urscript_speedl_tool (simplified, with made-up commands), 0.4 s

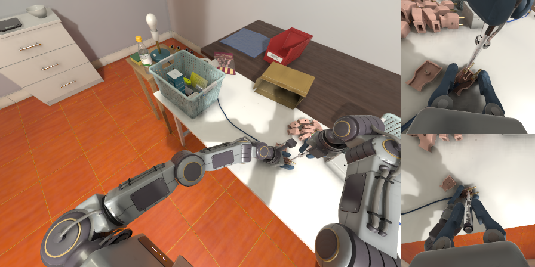R 379 444 181, 7 99 8, 67 1 -74, 12. L 366 544 180, 88 47 -8, -9 0 -100, 38. Base. Camera 559, 0 87 50, 100 0 0

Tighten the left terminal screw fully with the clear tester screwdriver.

right: speedl(in_tool([-0.001, 0.008, 0.003, -0.05, 0.00, 1.53]), a=5)
right: rq_move(255)
left: speedl(in_tool([0.000, 0.000, 0.000, 0.00, 0.00, 0.00]), a=5)
left: rq_move(147)
set_base([0.000, 0.000, 0.000])
